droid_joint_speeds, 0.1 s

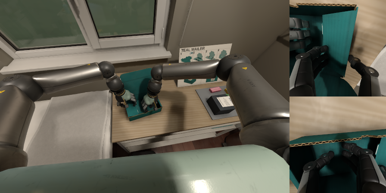R joints 83 25 -106 97 -66 -5 57, 478 -65 22, -3 12 -99, -25 96 12, 19, tips 0 -18 144, 23 19 146, 0 18 147, -23 18 147. L joints 77 31 -91 101 -74 -11 82, 495 76 60, 4 -17 -98, -24 95 -18, 50, tips 0 35 145, 23 -33 147, 0 -33 146, -23 -33 146. Torso joints 736. Base. Head -5 55. Camera 123 -6 671, 57 -5 -82, -9 -100 0

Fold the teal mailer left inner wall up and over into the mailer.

[0.00, 0.00, 0.00, 0.00, 0.00, 0.00, 0.00, 0.75, 0.000, 0.000, 0.000, 0.000, 0.000, 0.000, 0.000, 0.000, 0.000, 0.000, 0.000, 0.000, 0.00, -0.03, -0.01, -0.03, -0.03, 0.01, 0.00, 0.61, 0.000, 0.000, 0.000, 0.000, 0.000, 0.000, 0.000, 0.000, 0.000, 0.000, 0.000, 0.000, 0.002, 0.001, -0.001, 0.01, 0.00, 0.00]
